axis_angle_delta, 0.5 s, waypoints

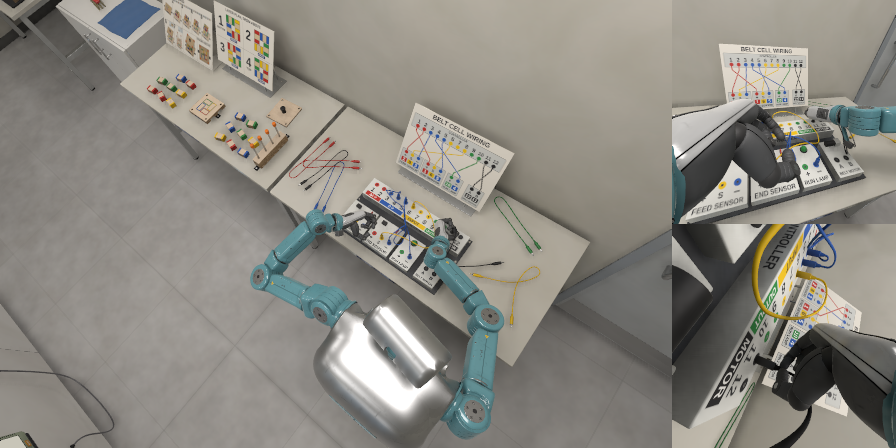R 634 108 916, 75 -41 -52, 48 88 0, 0, tips 17 38 106, 19 53 108, 6 43 70. L 377 321 1061, 6 -70 -71, -100 -9 0, 9, tips 18 -30 106, 18 -64 108, 6 -44 74. Base. Camera -9 -46 2387, 23 34 -91, 63 -77 -13

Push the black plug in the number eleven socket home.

right position: 0.2 0.0 -0.7; rotation: -0.54 0.78 -0.31 0.4; thumb: 0.2 0.8 -0.4; index: 0.2 -0.8 -0.5; middle: 0.0 0.1 -0.4
left position: 0.1 0.0 0.0; rotation: 0.92 0.39 0.08 0.2; gripper: 0.9; thumb: 0.0 0.0 0.0; middle: 0.0 0.0 0.0
base: 0.0 0.0 0.0
